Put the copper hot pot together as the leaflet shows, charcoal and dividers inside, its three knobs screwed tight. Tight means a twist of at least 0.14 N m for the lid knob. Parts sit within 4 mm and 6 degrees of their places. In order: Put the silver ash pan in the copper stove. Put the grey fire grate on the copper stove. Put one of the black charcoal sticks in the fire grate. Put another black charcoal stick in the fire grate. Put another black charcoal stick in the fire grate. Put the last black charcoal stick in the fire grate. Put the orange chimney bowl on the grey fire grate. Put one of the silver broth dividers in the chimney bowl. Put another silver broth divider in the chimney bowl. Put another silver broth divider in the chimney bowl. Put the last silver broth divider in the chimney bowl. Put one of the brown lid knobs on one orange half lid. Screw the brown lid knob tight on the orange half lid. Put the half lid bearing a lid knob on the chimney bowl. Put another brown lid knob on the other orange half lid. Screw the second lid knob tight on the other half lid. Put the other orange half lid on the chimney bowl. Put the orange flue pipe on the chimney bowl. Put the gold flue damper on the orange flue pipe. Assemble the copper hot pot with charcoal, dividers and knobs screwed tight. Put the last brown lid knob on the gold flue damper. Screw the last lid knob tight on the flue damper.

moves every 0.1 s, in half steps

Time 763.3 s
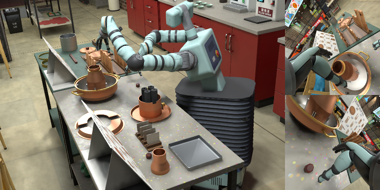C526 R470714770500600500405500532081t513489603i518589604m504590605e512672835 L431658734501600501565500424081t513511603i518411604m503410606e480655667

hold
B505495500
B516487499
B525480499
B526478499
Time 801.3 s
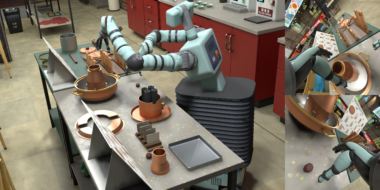C526 R470714770500600500405500533081t513489603i518589604m504590605e513672835 L431658735500600501564500423081t513511603i518411604m503410606e480655667

B506494500
B516485501
B524478502
B525477501
B519483501
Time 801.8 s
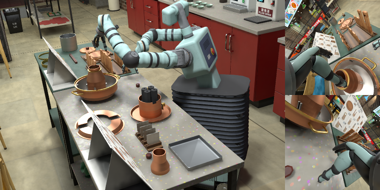C526 R463715784500600499405501532081t513489603i518589604m504590605e508673846 L425659749501600500564499423081t513511603i518411604m503410606e474655679

hold
hold
hold
hold
hold
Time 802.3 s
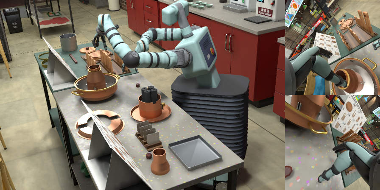C526 R464714783500600500405500532081t513489603i518589604m504590605e506672848 L425658747500600501565500424081t513511603i518411604m503410606e474655680

hold
hold
hold
hold
hold
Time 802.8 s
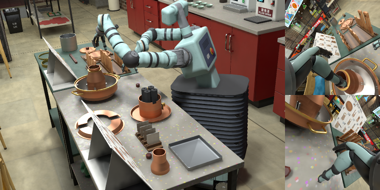C526 R464714783500600500405500532081t513489603i518589604m504590605e506672848 L425658748500600501565500424081t513511603i518411604m503410606e474655680

hold
hold
hold
hold
hold
hold
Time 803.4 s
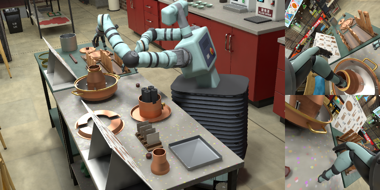C526 R464714783500600500405500532081t513489603i518589604m504590605e506672848 L425658748501600501564500424081t513511603i518411604m503410606e474655680

hold
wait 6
B494506500
B484516500
B476523500
B475524500
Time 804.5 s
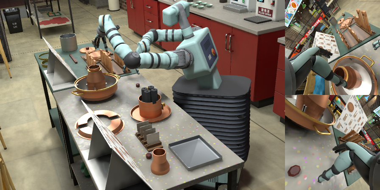C526 R467714776500600499405500532081t513489603i518589604m504590605e510672840 L428658741501600500564500424081t513511603i518411604m503410606e478655672

B482517500
hold
hold
hold
hold
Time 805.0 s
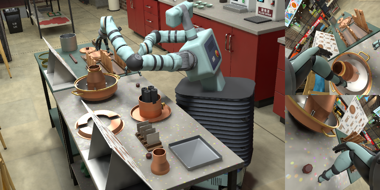C526 R469715771500600499405501532081t513489603i518589604m504590605e512673835 L430659736501600500564499424081t513511603i518411604m503410606e479655667

hold
hold
hold
hold
hold
